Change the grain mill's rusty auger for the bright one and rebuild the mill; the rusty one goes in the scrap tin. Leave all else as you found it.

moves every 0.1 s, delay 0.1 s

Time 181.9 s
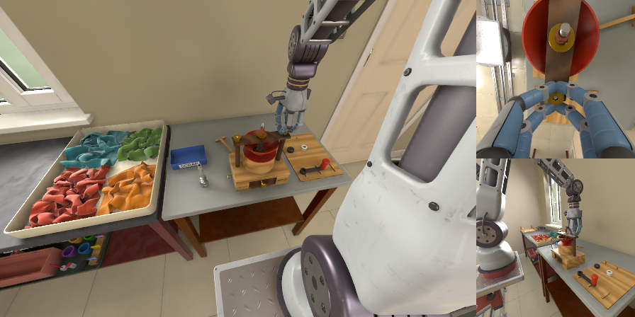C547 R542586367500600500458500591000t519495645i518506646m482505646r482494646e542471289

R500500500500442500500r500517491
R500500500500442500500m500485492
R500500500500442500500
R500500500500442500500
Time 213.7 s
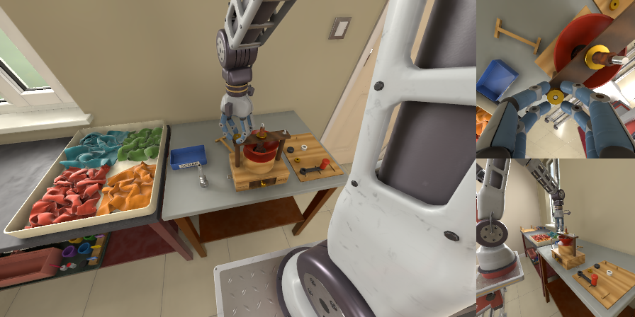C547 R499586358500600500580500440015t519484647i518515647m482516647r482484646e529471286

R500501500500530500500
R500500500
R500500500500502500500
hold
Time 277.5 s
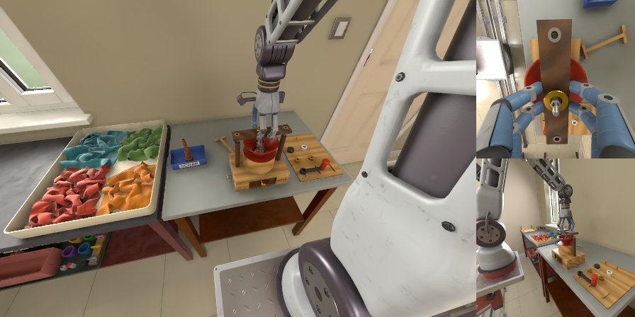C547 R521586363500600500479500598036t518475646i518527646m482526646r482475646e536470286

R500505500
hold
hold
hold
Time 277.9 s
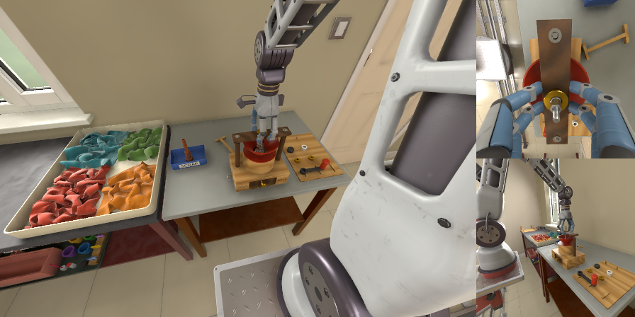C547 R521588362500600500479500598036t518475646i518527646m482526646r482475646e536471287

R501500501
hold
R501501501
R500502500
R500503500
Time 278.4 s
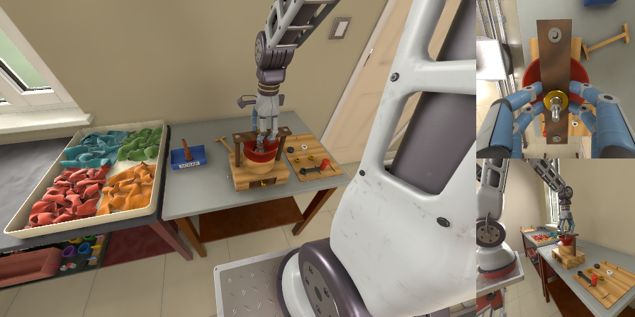C547 R521588363500600500479500598036t518475646i518526646m482526646r482475646e536471287

R500503500
R500504500
R500505500
R500506500
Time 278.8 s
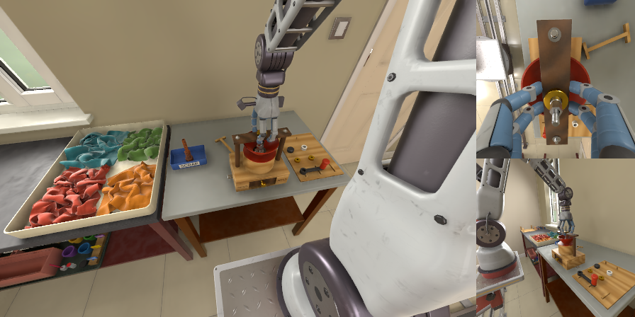C547 R521589363500600500479500598036t518475646i518526646m482526646r482475646e536471288

R500505500
R500504500
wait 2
R501503500
R501501500
R500498500
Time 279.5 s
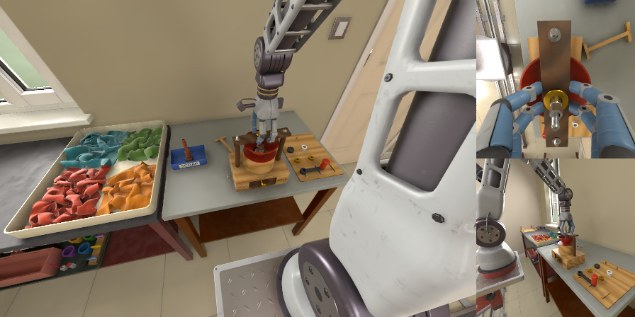C547 R521590363501600500479500598036t519475646i518526646m482526646r482475646e535471289

R500496500
R500494500
R501495500
R500496500
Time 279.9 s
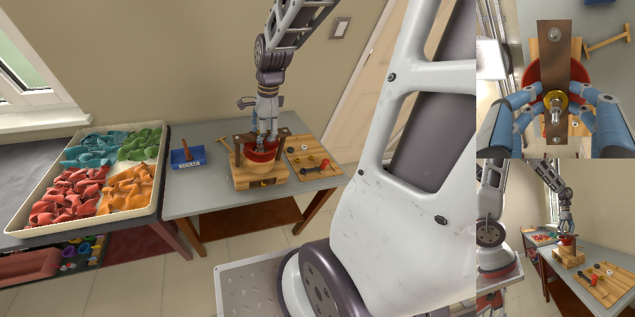C547 R521589363500600500479500598036t519475646i518526646m482526646r482475646e535471288

R500497500
hold
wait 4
R500500500500501500500
hold
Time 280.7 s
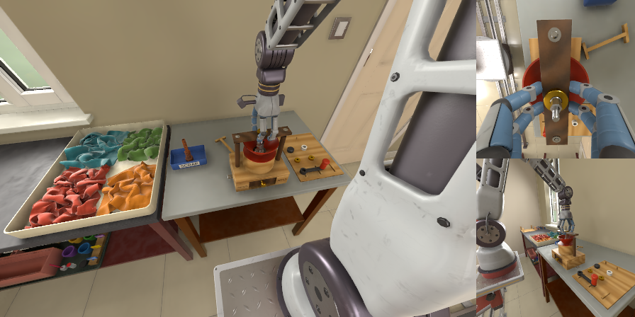C547 R521588363500600500479500598036t519475646i518526646m482526646r482475646e536471287

R499501500
R499502500
R500503500
R500503500
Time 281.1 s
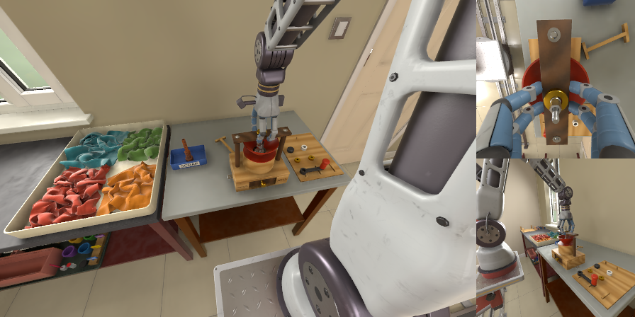C547 R521588363500600500480500598036t519475646i518526646m482526646r482475646e536471288

R500504500
R500505500
R500505500
R500504499
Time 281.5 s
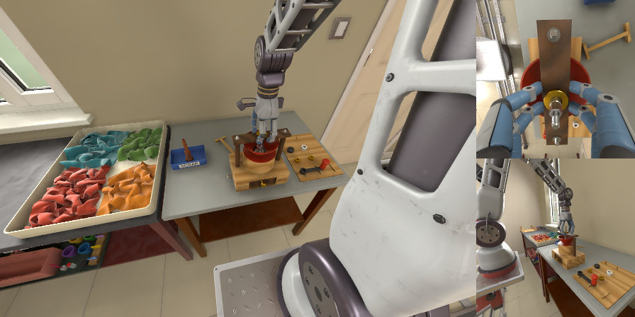C547 R521590363500600500479500598036t519475646i518526646m482526646r482475646e535471289

hold
R500501500
hold
hold
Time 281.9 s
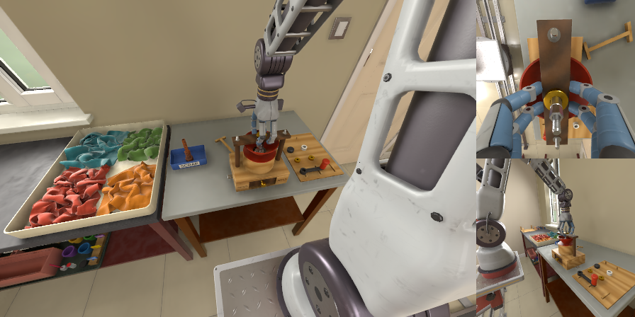C547 R521591363500600500480500598036t519475646i518526646m482526646r482475646e535472289

hold
R500501500t500512497i500482495m500483495r500517495
Rt500501500i500499500m500499500r500501500
Rt500499500i500501500m500501500r500499500
hold
Rt500500499
R500499500t500499500i500501500m500501500r500499500
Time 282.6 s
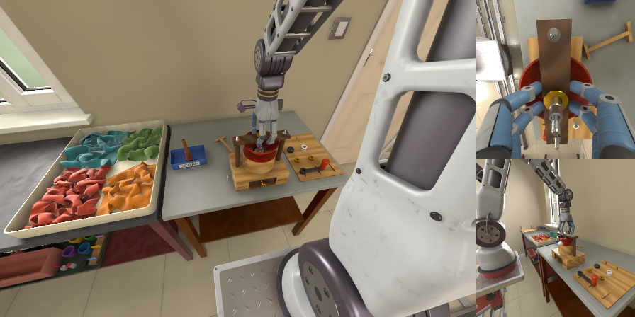C547 R521592363500600500480500598040t519473646i518529647m482529646r482472646e535472289

R500496500t500495500i500504500m500504500r500495500
R500492500t500494500i500505500m500505500r500494500
R500486500t500496500i500504500
R500479500i500502500m500502500r500498500
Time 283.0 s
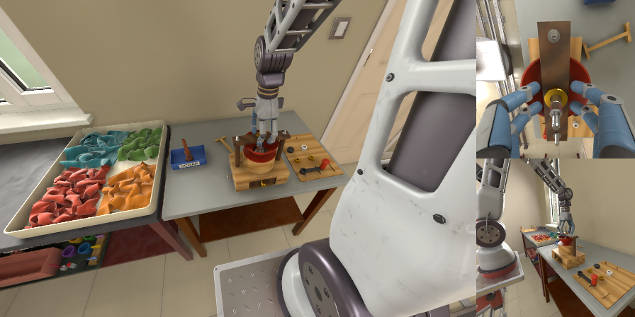C547 R521589363500600500480500598049t519468646i518532647m482532646r482468646e535471289

R500475500
R500475500
R500480501
R500486501
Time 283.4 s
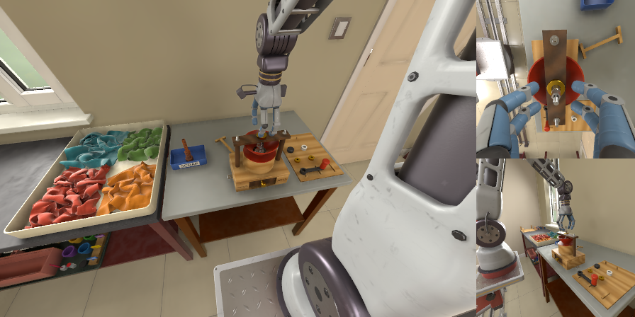C547 R521578363500600500479500598050t519467646i518533647m482533646r482467646e537469282

R500493500
R500496500
hold
hold
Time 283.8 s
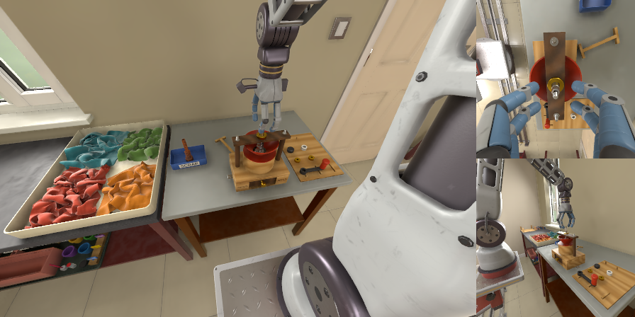C547 R521576363500600500480500598050t519467646i518533647m482533646r482467646e537469281

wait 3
R503499501500498500500t500503500i500496500m500497500r500503500
R508498502500496500500t500506500i500493500m500493500r500507500
R516497505500492500500t500509500i500495500m500490500r500510500
R525498508500489500500t500504500i500495500m500495500r500505500
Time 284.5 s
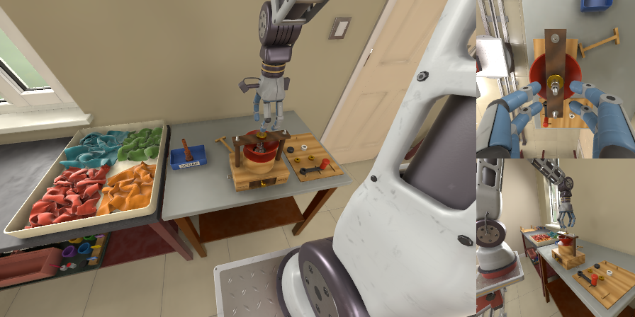C547 R523576363500600500476500597042t519471646i518529647m482529646r482471646e537469281

R536499512500485500500t500504500i500495500m500496500r500504500
R544501514500482500500t500505499i500491498m500493498r500507498
R550504516500479500500t500501500i500499500m500499500r500501500
R551508517500478499500t500501500i500497500m500498500r500502500
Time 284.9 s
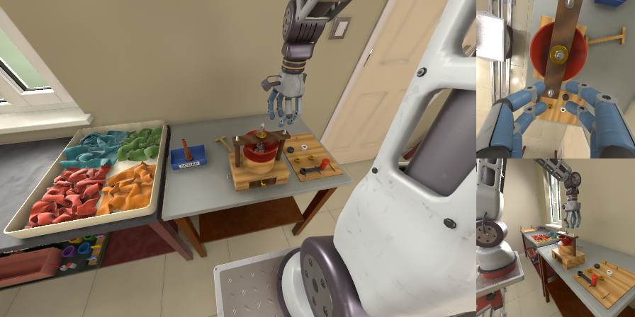C547 R539576368499600500454499589028t519478646i518522646m482522645r482478646e541470284

R549517516500475499500t500499501i500501501m500502501r500498501
R544526514500473499500m500501501
R537536512500472500500
R530543510500472500500
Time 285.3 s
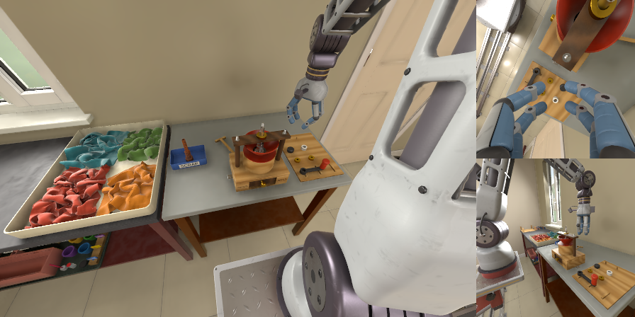C547 R560586375499600500422500563030t519477647i518522647m482523647r482477646e548474296

R523550507500473499500
R517553504500474499500
R512554503501475500500
R509553502501476500500
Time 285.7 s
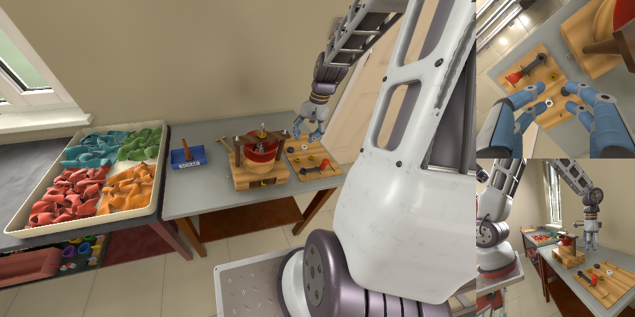C547 R568605377500600499406500533030t519477647i518522647m482523647r482477646e552479307

R505549501500479500500
R502543500500482500500
R501532500501487500500
R501522500501491500500
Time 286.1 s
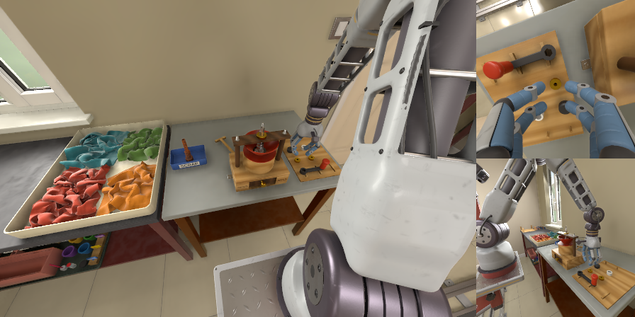C547 R570626378500600500400500503030t519477647i518522647m482523647r482477646e557490321

R501513500500495499500
R500507501500497499500
R499502500500499500500
R500501500
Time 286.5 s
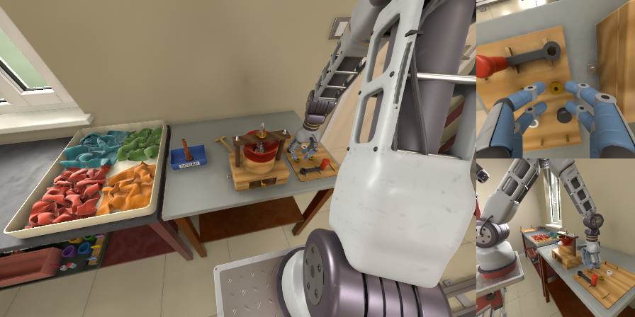C547 R570630378500600500400500498030t519477647i518522647m482523647r482477646e557492324

hold
hold
hold
R500503500t500502500i500498500m500498500r500501500
R500508500t500505500i500495500m500495500r500504500
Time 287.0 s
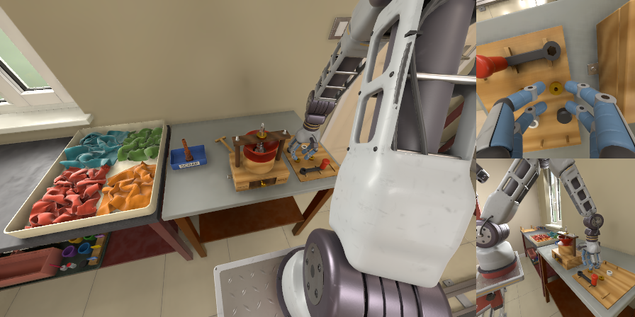C547 R570630378500600500400500498029t519477647i518522647m482523647r482477646e557492324

R500515500t500505500m500495500
R500518500t500505500i500495500m500495500r500504500
R500516500t500505500i500495500m500495500r500504500
R500511500t500505500i500495500m500495500r500504500
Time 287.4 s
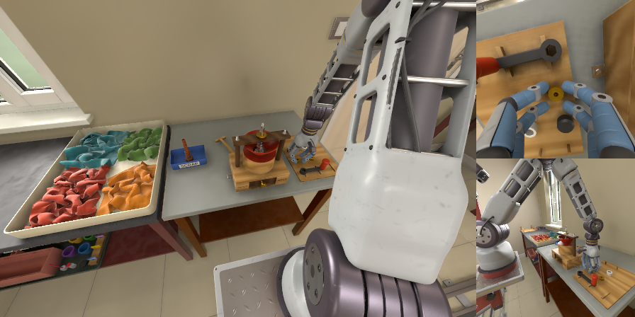C547 R570636378500600500400500498018t519483647i518517647m482518647r482481646e558495327

R500506500t500505500i500495500m500494500r500504500
Rt500505500i500495500m500494500r500504500
Rt500505500i500495500m500494500r500504500
Rt500505500i500495500m500494500r500504500
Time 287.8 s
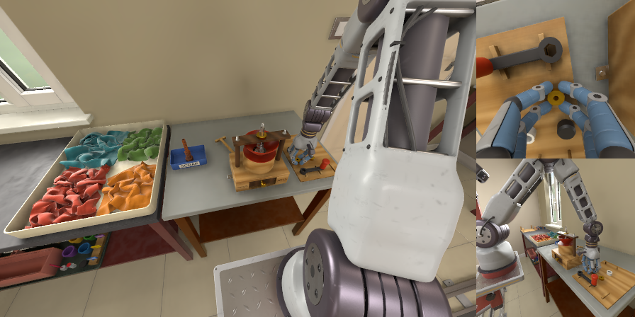C547 R570638378500600500400500498006t519489647i518511647m482511647r482486646e558497329

Rt500505500i500495500m500494500r500504500
Rt500504500i500495500m500495500r500504501
Rr500504500
R500496500t500503499i500498499m500497499r500505500
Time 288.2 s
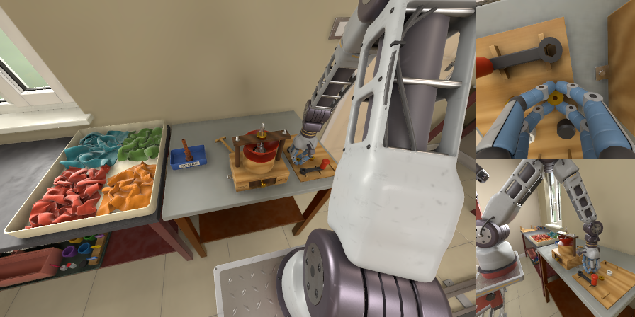C547 R570638378500600500400500498000t519493647i518507648m482507648r482490647e558497329

R500491500500499500500t500504498i500495497m500495497r500504498
R500481500500494500500t500509496i500487494m500487494r500511495
R499473500500489500500t500514493i500480490m500481490r500517491
R499461500500483500500t499515492i500478489m500479489r500519490
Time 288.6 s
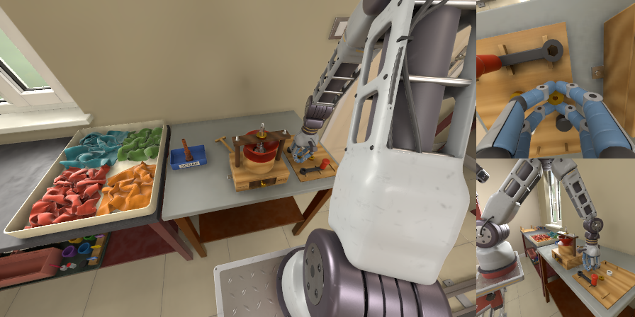C547 R570633378500600500400500492000t519495647i518506647m482505646r482492646e558494326

R498453500500478500500
R496447499500475500500
R493445498500473500500
R490444497500471500500
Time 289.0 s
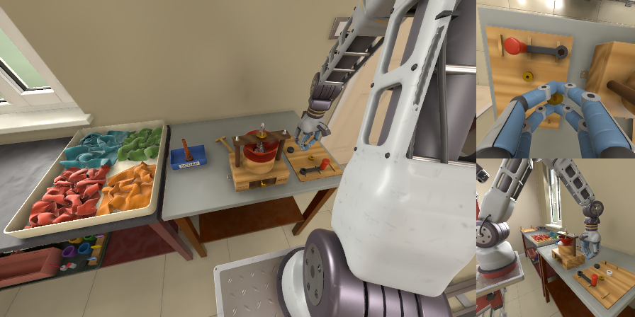C547 R568610378500600500410500457000t519498645i518503646m482500645r482494645e554482311

R486445495499470500500
R480448492499470500500
R475452490500471500500
R468460487500471500500
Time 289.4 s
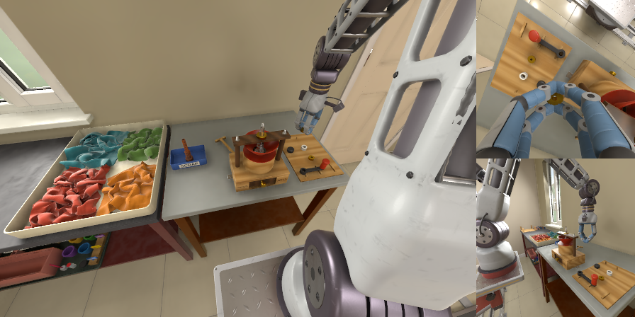C547 R560588374500600501436501423000t519498645i518503646m482500645r482494645e548474296

R463470485499472500500
R464481486499474500500
R470491488500477501500
R479500491500482501500t499511494
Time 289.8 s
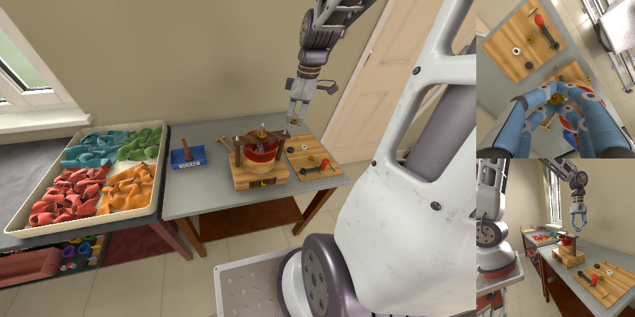C547 R546579369500600500470500405000t519498645i518504646m482500645r482494645e543470286

R487505495500487500500
R494506498499492500500
R498504499499496501500
hold
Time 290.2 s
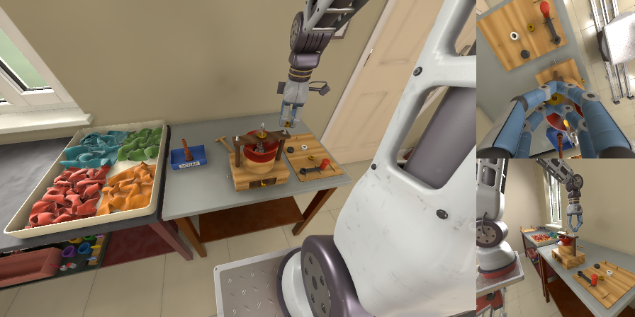C547 R542580367500600500483500401000t520498645i518504646m482500645r482494645e542470286

hold
R500500500
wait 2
R500502500
R500505499
R499507499
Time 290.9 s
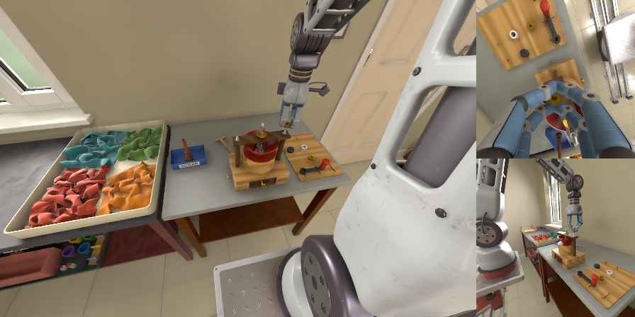C547 R542581367500600500483500401000t520498645i518504646m482500645r482494645e542470287

R499507499
R500507500
R500506500
R500504500
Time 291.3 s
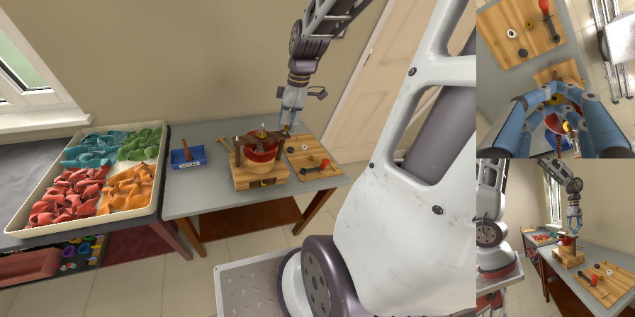C547 R542584367500600499483499401000t520498645i518504646m482500645r482494645e542471288

hold
hold
hold
R500501500
R500503500
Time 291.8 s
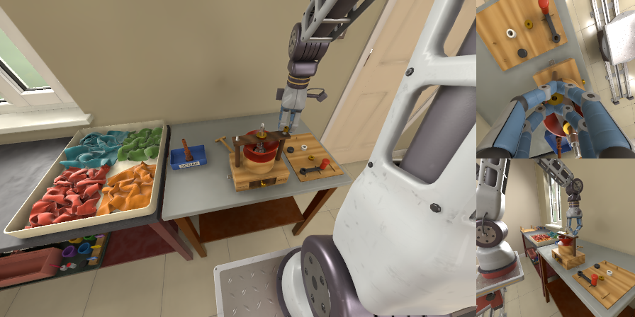C547 R542585367500600500483500401000t520498645i518504646m482500645r482494645e542471288

R500504500
R500504500501502500500
R500502500501513499500
R500501501500527500500
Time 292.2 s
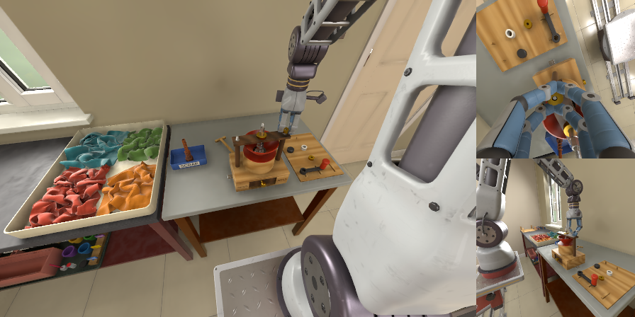C547 R542586367500600500476500403000t520498645i518504646m482500645r482494645e542471289

R500501501500542500500
R500501501500552500500
R501501501500557500500
R501501501500558500500
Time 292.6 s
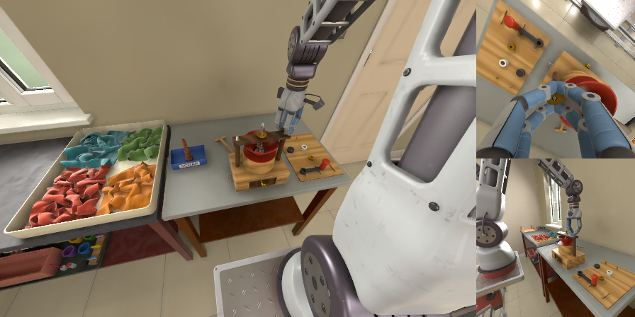C547 R542586367500600500420500440000t520498645i518504646m482501645r482495645e542471289

R501501500500558500500
R501501500500558500500
R501501500500558500500
R501501500500558500500
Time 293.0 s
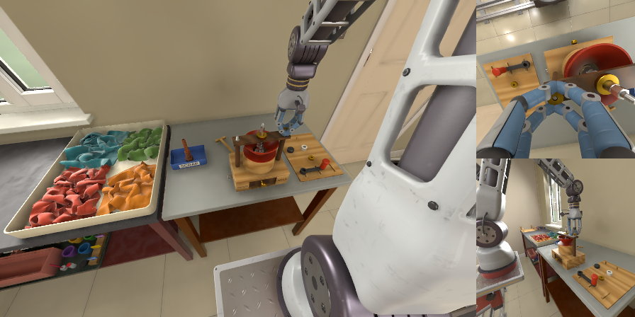C547 R542586367500600500400500509000t520498645i518504646m482501645r482495645e542471289

R501501500500558500500
R501501499500559499500
R501501499500559499500
R500501499500558500500
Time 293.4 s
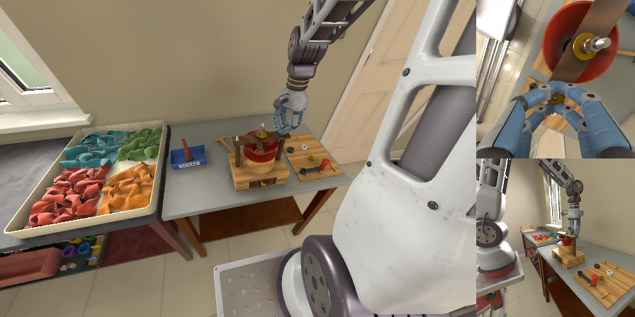C547 R542586367500600500449500586000t520498645i518504646m482501645r482495645e542471289

R500501499500558500500
R500501499500558500500
R500501499500558500500
R500501499500558500500
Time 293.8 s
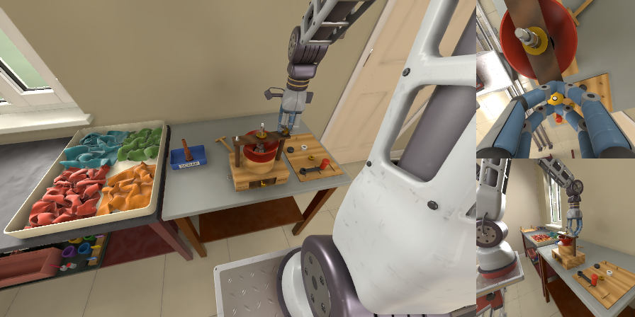C547 R542587367500600500519500598000t520498645i518504646m482501645r482495645e542471289

R500501499500558499500
R499501499500558499500
R499501500500558500500
R499501500500558500500
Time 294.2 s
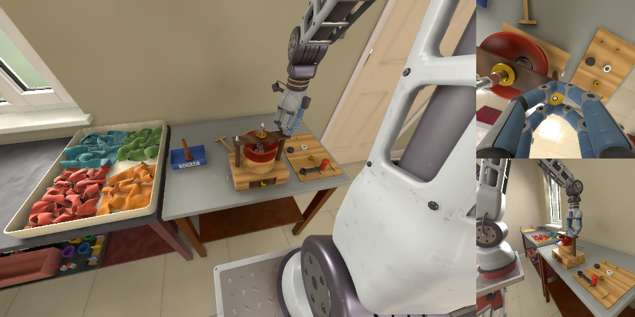C547 R542587367500600500585500552000t520498645i518504646m482501645r482495645e542471289

R499501500500558500500
R499501500500558500500
R499501500500558500500
R499501501500558500500
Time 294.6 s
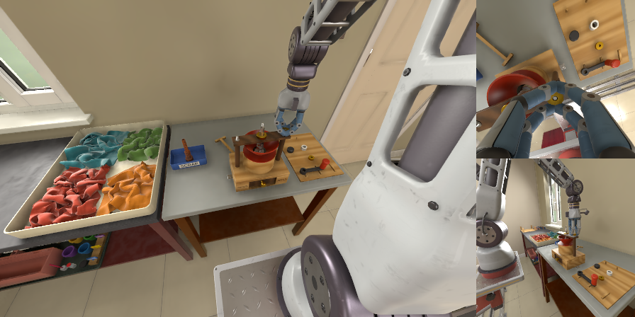C547 R542587367500600500593500462000t520498645i518504646m482501645r482495645e542471289

R499501501500558500500
R499501501500557500500
R500501501500551499500
R500501501500542499500
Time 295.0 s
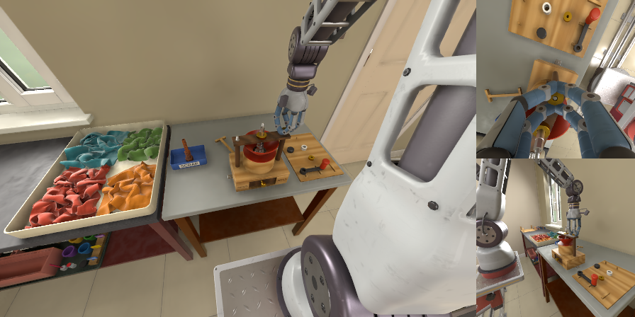C547 R542587367500600500538500407000t520498645i518504646m482501645r482495645e542471289

R500501501500525500500
R500500501501510500500
hold
R500501501
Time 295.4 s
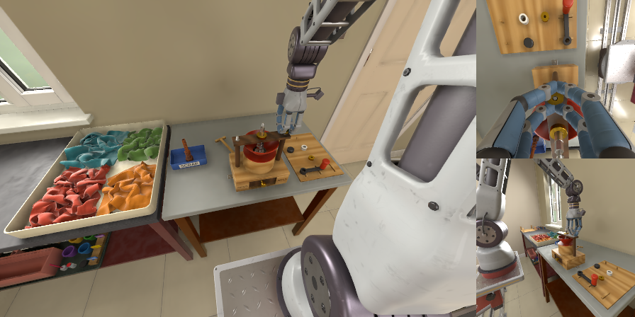C547 R542587367500600500515500401000t520498645i518504646m482501645r482495645e542471289

Rm500484491
R500501501500497500500t499505497i500488493m500491494r500510495
R500501501500495500500t499494500i500501498m500504499r500498499
R500501501500489500500t499487502i500510500m500513502r500490502
R500500501500481500500t499486502i500512501m500515502r500488502
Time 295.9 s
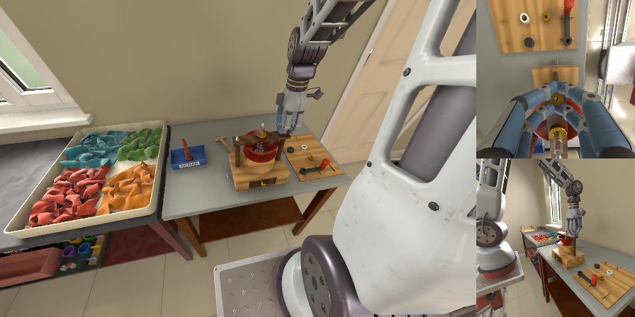C547 R542587367500600500520500402000t520496644i518505645m482502644r482495644e542471289

R500499500500465500500t499488502i500512502m500515503r500489503
R500499500500451501500t499496501i500506501m500511502r500495501
R500499500499444501500i500501500m500503500r500499500
R500499500500442500500t500502500m500499500
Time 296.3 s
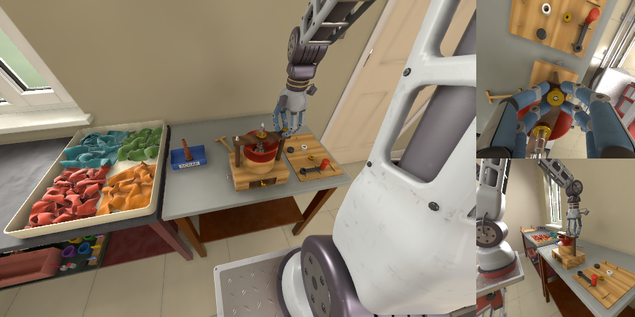C547 R542587367500600500568500427018t518483647i518517647m482518647r482483647e542471289

R500499500500442500500
R500499500500442500500m500498500
R500499501500442500500
R500499500500442500500
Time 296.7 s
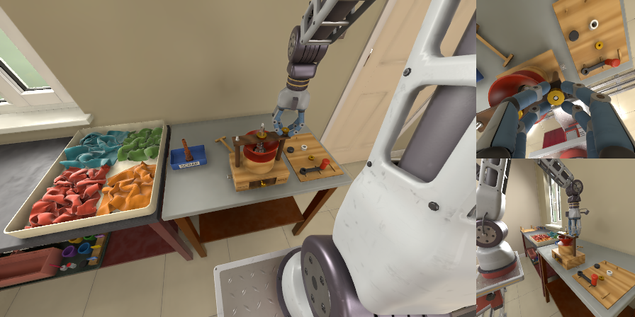C547 R542586367500600500600500502016t518485647i518516647m482516647r482484647e542471289

R500500500500442500500
R500500500500442500500
R500500500500442500500
R500500500499442500500
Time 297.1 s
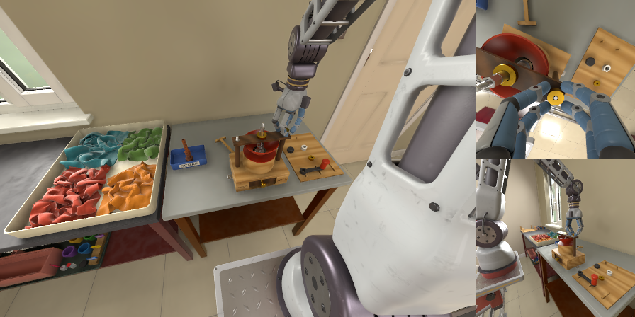C547 R542586367500600500573500568016t518485647i518516647m482516647r482484647e542471289

R500499500499442500500
R500499500500442500500
R500500500500442500500
R500500500499442500500
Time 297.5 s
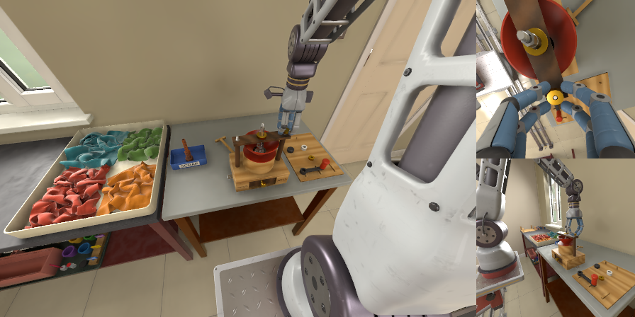C547 R542586367500600500488500599016t518485647i518516647m482516647r482484647e542471289

R500500500499442500500
R500500500500442501500
R500500500500442501500
R500500500500442500500
